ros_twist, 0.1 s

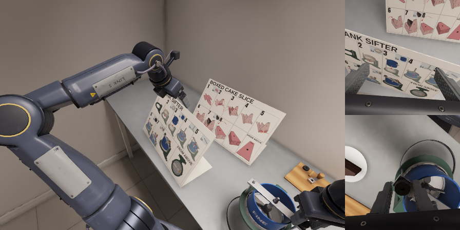R 341 -170 230, -1 1 -100, -38 92 1, 34. L 460 329 358, 49 -9 -87, -17 -98 0, 110. Base. Head 35 42. Camera 41 48 722, 61 43 -67, 57 -82 0

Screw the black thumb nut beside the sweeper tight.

right_twist: {linear: {x: 0.003, y: -0.001, z: 0.004}, angular: {x: -0.05, y: -0.05, z: 0.33}}
right_gripper: {position: 0.000}
left_twist: {linear: {x: 0.000, y: 0.000, z: 0.000}, angular: {x: 0.00, y: 0.00, z: 0.00}}
left_gripper: {position: 0.110}
cmd_vel: {linear: {x: 0.000, y: 0.000}, angular: {z: 0.00}}
head: {pan: 0.00, tilt: 0.00}
